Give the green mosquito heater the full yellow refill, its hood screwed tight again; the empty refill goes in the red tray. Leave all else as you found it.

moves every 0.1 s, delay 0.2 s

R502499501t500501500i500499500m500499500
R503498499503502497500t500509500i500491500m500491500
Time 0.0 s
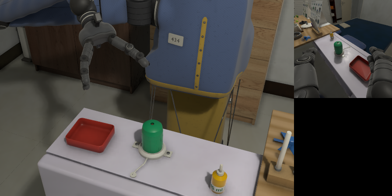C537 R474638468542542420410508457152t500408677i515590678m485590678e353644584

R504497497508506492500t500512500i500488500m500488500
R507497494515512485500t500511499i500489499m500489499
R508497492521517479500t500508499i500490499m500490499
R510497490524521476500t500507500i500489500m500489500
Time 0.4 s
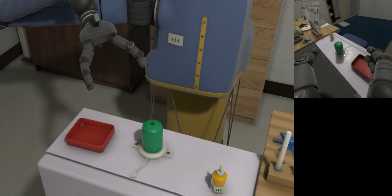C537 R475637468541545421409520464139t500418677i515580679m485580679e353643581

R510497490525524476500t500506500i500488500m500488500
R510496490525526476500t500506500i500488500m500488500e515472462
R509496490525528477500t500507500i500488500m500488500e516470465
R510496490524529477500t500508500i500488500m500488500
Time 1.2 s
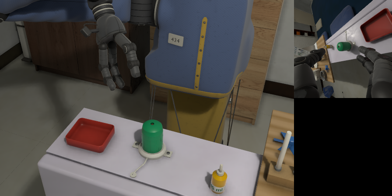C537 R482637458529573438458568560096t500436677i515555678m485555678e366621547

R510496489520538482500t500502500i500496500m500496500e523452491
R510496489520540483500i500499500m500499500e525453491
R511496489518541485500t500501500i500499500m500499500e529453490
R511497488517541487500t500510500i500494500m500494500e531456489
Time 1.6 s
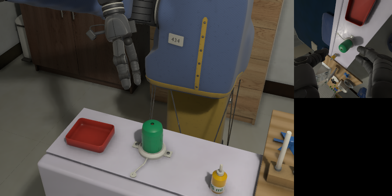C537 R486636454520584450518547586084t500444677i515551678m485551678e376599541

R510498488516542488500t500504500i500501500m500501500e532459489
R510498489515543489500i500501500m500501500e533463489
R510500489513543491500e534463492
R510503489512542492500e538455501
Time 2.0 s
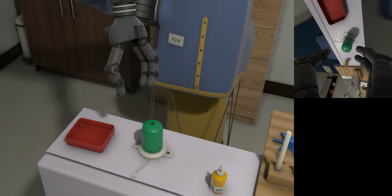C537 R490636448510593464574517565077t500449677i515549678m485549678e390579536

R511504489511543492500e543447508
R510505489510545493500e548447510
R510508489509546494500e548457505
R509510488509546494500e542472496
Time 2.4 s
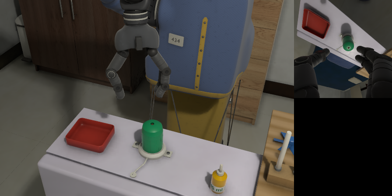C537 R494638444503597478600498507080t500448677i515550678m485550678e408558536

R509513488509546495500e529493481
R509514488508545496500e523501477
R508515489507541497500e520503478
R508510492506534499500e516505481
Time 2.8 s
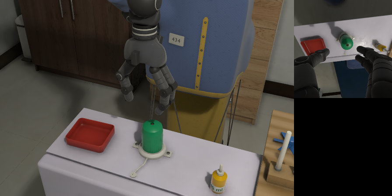C537 R497643439500600491580495441080t500448677i515550678m485550678e426545534

R507508495504525500500e514502487
R505505497502517500500e513497494
R503501499501508500500e507497498
hold
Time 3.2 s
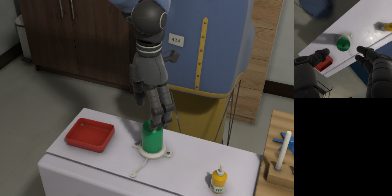C537 R500648435500600500545500411080t500448677i515550678m485550678e435546527

hold
R501499501
hold
hold
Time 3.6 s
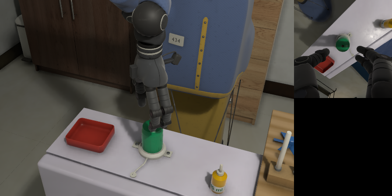C537 R500648435500600500541500409080t500448677i515550678m485550678e437545526

R503498501
hold
R502498501
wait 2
R504506503500503500500t500501500i500499500m500499500
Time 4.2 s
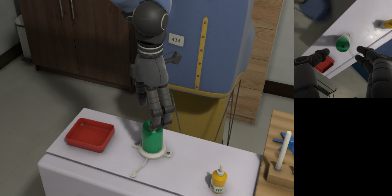C537 R500648435500600500541500409080t500448677i515550678m485550678e437545526

R506515505500506500500t500504500i500497500m500497500
R505524505500506500500t500502500i500498500m500498500
R504530503500505500500t500504500i500497500m500497500
R503530502t500499500i500499500m500499500e493515488
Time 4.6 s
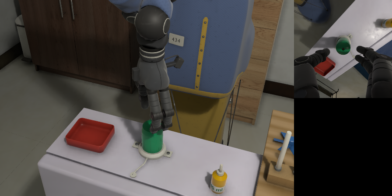C537 R501653436500600500536500407077t500450677i515549678m485549678e435547525

R502526501t500499500i500501500m500501500
R501519502t500499500i500501500m500501500
R501514501
R501507500
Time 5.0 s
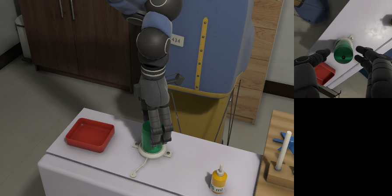C537 R502665437500600500533500406076t500450677i515548678m485548678e432553520

hold
hold
hold
Rt500505500i500495500m500495500
hold
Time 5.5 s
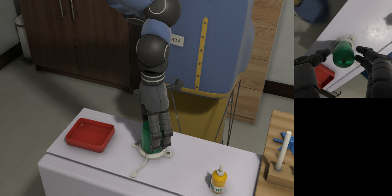C537 R502668437500600500533500406076t500450677i515548678m485548678e431555519

Rt500505500i500495500m500495500
Rt500505500i500495500m500495500
Rt500505500i500495500m500495500
Rt500505500i500495500m500495500
Rt500505500i500495500m500495500
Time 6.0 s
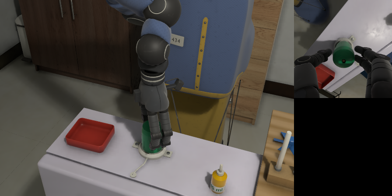C537 R502668437500600500533500406065t500456677i515543678m485543678e431555519

Rt500505500i500495500m500495500
Rt500505500i500495500m500499500
Rt500501500i500499500
Rt500509498i500494499m500493499
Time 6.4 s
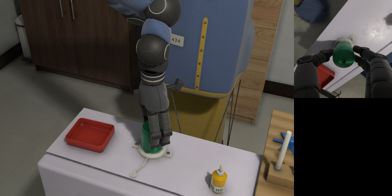C537 R502668437500600500533500406053t500462677i515537678m485538678e431555519

Rt500517495i500488497m500486497
Rt500524492i500482495m500481495
Rt500523493
Rt500523493i500482496m500481496
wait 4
R501498500
hold
hold
R501498500500495501500
R501498500500489501500
R501498500500480500500e504494503
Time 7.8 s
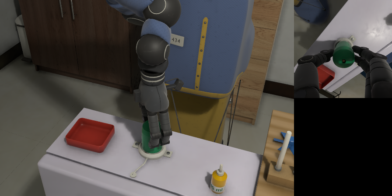C537 R502669437500600500534500406050t500464676i515535678m485537678e431555519

R501497500500470500500
R501497501500460500500e509490506
R501498500500453500500
R501497500500450500500e512487507
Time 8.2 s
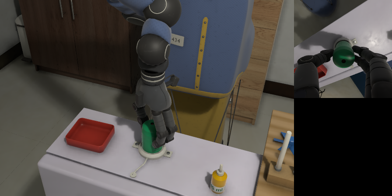C537 R502668437500600500564500423050t500464676i515535678m485537678e433552520

R501497500500449500500
R501498500500449500500e515486508
R501497500500449500500
R502497501500450500500e516486507
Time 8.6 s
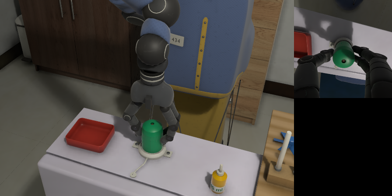C537 R501668437500600500599500488050t500464676i515535678m485537678e438547523

R502498501500450500500
R502497501500450500500e517487507
R501497501500450500500
R502497501500449500500e519488507
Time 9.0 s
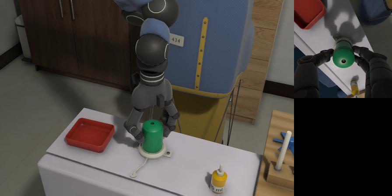C537 R501668436500600500580500560050t500464676i515535678m485536678e445541527

R502497501500448500500
R502497501500448500500e521488507
R501497501500448500500
R501497502500447500500e522489506
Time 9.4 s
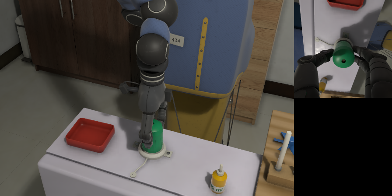C537 R501668436500600500516500599050t500464676i515535678m485536678e453535531

R501497502500447500500
R501497502500448500500e524491506
R501497502501447500500
R501497502501448500500e526493505
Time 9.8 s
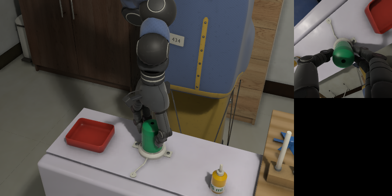C537 R502668436500600500441500581050t500463676i515535678m485536678e463530534

R501496502500451500500
R501496502500452500500e514496502
R501495502500452500500e504499499
R500495502500454500500e499501499
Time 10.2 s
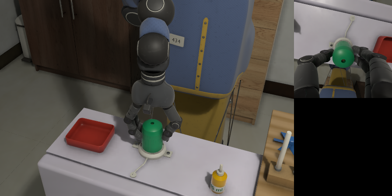C537 R502668436500600500401500517050t500463676i515535678m485536678e474526537

R500495502500463500500e492503497
R500494502500473500500e486504496
R500494501500486500500e489504496
hold
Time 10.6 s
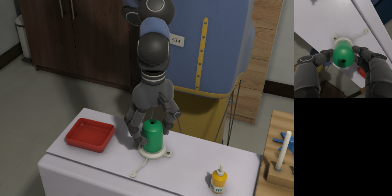C537 R502668436500600500410500457050t500463676i515535678m485536678e474526537

hold
R500495501t500523494i500484496m500483496
R500496502t500511497i500492498m500492498e495502496
R500497502t500499500i500501500m500501500e490504495
R500498502500502500500t500498500i500501500m500501500e489506494
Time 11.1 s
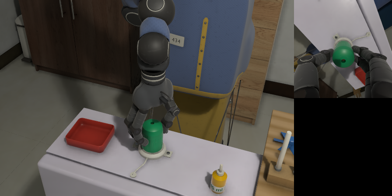C537 R502668436500600500414500450050t500463676i515535678m485536678e471527537

R501498502500504500500t500497500i500503500m500503500e487507494
R501498501500513500500t500497500i500503500m500504500e480510491
R502499500500524501500t500496500i500506500m500505500
R501500499500537501500
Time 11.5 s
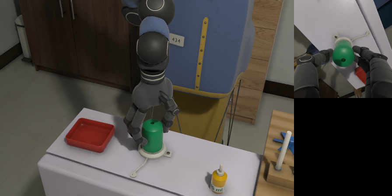C537 R502668437500600500412500452055t500460677i515537678m485538678e466528536

R502500500500547500500i500503500m500502500
R502499500500552500500
R501499500500553500500
R501499500500552501500e482514489
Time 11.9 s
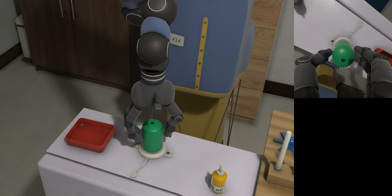C537 R502668436500600500400500501063t500457677i515542678m485542678e457532533

R501499500500552501500
R502499500500552500500e483515489
R501499500500552500500
R501499501500551500500
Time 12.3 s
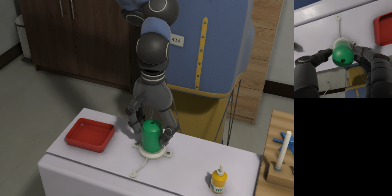C537 R502668436500600500431500572063t500456677i515542678m485542678e448538528

R501499501500550500500e485515490
R500499500500549501500
R501499501501549501500
R501499501500550500500e487516490
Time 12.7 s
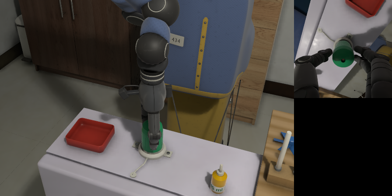C537 R502668436501600500501500600063t500456677i515542678m485542678e440544525

R500499501500550500500
R501499501500549501500
R502499501500549501500e490514490
R502499501500550500500
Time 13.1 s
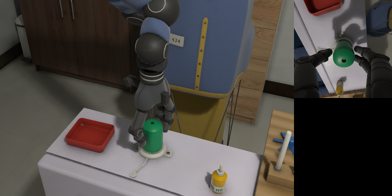C537 R501668436500600500569500572063t500456677i515542678m485542678e434551522

R501499502500550500500e490514492
R501500502500549500500
R502499501500549500500e493514492
R502499501500550500500
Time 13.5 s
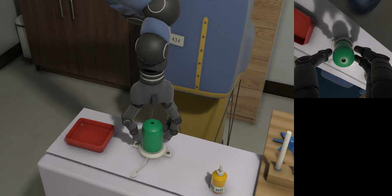C537 R501668436500600500600500506063t500456677i515542678m485542678e429556518

R502499501500549501500
R501499501500549501500e494512492
R502499501500546500500e496508495
R502498501500537500500e502496502
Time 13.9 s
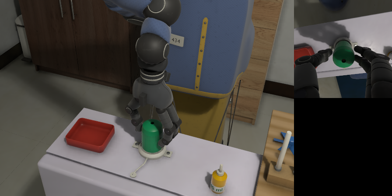C537 R501668437500600500577500437063t500456677i515542678m485542678e426562515

R501499501500527500500e508487506
R502498501500514500500
hold
hold
